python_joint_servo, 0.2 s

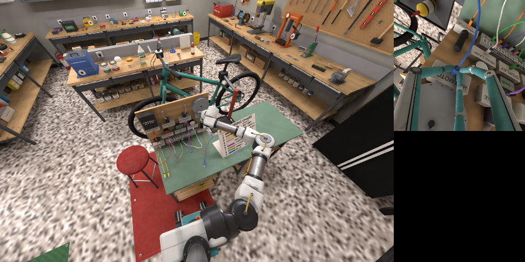R joints 88 52 -96 95 61 -55 -42, 763 -297 290, 62 6 -78, -10 100 0, 6, tips 0 -20 198, 5 2 200, -2 2 199. Torso joints 483. Base. Camera 11 -33 1163, 57 -17 -80, -30 -95 -1
arm.servo_j([1.541, 0.907, -1.671, 1.656, 1.067, -0.960, -0.738])
arm.gripper.move(0.006)
arm.move_thumb(0.000, -0.020, 0.198)
arm.move_index(0.005, 0.002, 0.200)
arm.move_middle(-0.002, 0.002, 0.199)
torso.move(0.483)
base.move(0.000, 0.000, 0.000)

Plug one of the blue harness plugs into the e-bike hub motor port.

arm.servo_j([1.540, 0.904, -1.671, 1.652, 1.067, -0.955, -0.742])
arm.gripper.move(0.007)
arm.move_thumb(0.000, -0.029, 0.198)
arm.move_index(0.006, 0.004, 0.199)
arm.move_middle(-0.006, 0.003, 0.199)
